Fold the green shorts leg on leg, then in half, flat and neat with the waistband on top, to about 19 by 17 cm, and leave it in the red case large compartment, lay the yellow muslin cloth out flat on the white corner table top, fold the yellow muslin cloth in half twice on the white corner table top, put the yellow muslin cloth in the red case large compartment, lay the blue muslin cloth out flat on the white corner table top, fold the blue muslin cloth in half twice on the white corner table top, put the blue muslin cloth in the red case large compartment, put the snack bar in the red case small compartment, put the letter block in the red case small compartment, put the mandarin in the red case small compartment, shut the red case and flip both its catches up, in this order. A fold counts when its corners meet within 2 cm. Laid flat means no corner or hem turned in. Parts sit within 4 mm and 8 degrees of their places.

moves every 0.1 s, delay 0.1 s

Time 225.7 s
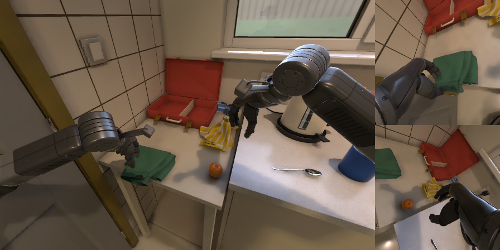C535 R538568346500600500471500596046t515517624i524577625m506578625r490540566l479539560e598557277 L451597346500600498511498401032t515477624i524430625m506430626r490460566l478461560e382570296 E517529

L511495522501508500500
L512494522501509500500
L511494522502509500500
L509494522502508500500
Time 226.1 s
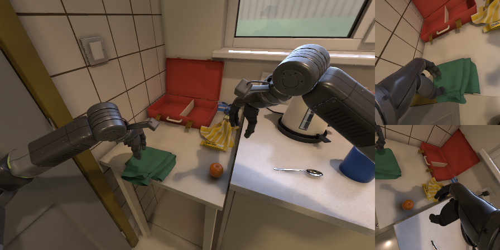C535 R541569344500600500470500595046t515517624i524577625m506578625r490540566l479539560e602557276 L458595352500600498502498400032t515477624i524430625m506430626r490460566l478461560e390572296 E517529

L507495524501507500500
L506496524501507500500
L505496525501506500500
L505495524501506500500
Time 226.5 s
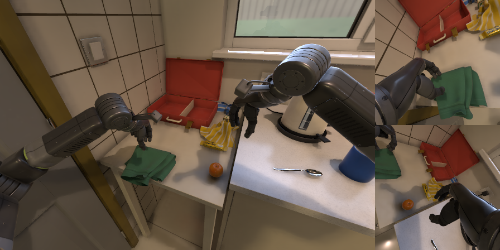C535 R541568344500600500470500595046t515517624i524577625m506578625r490540566l479539560e602558276 L460594362500600500491500400032t515477624i524430625m506430626r490460566l478461560e395573301 E517529

L506495524500506499500
L505495524500506500500
L505495525501506500500
L505496525501506500500
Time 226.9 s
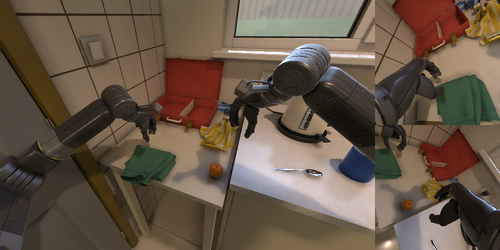C535 R541568344500600500470500595046t515517624i524577625m506578625r490540566l479539560e602557276 L462593372500600499483499401032t515477624i524430625m506430626r490460566l478461560e400573305 E517529

L505496525501506500500
L505496524501506500500
L505496523501505500500
L504496521501505500500e512495509
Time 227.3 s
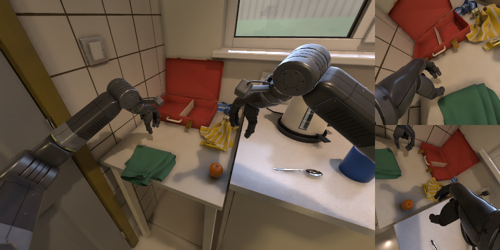C535 R541568344500600500470500595046t515517624i524577625m506578625r490540566l479539560e602557276 L464592383500600500475500403032t515477624i524430625m506430626r490460566l478461560e406573309 E517529

L503497517501504500500
L502497512501503500500
L502498506
hold
